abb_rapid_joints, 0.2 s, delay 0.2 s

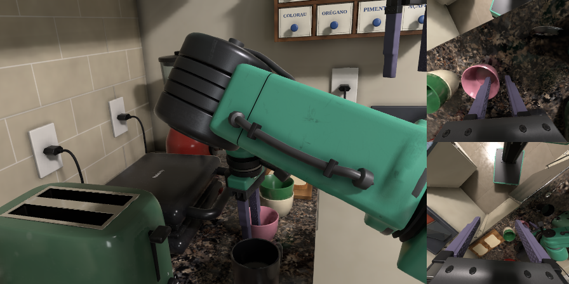R joints 154 33 -126 83 -41 103 -141, 375 -112 354, 0 0 -100, 0 100 0, 80. L joints 113 29 -126 94 111 -60 84, 523 116 41, 5 -9 -100, -50 86 -10, 32. Torso joints 794. Camera 7 444 437, 85 -42 -32, -46 -89 -7
T_ROB_R: MoveAbsJ [154.1,32.5,-126.2,83.0,-40.9,102.8,-141.2], vmax, fine, tool0;
T_ROB_R: g_MoveTo 80.0;
T_ROB_L: MoveAbsJ [113.1,29.2,-126.4,94.5,110.5,-59.5,84.1], vmax, fine, tool0;
T_ROB_L: g_MoveTo 32.0;
Set_torso [794.3];

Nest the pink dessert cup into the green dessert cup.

T_ROB_L: MoveAbsJ [113.0,29.2,-126.4,94.2,110.6,-59.7,83.9], vmax, fine, tool0;
T_ROB_L: g_MoveTo 0.0;
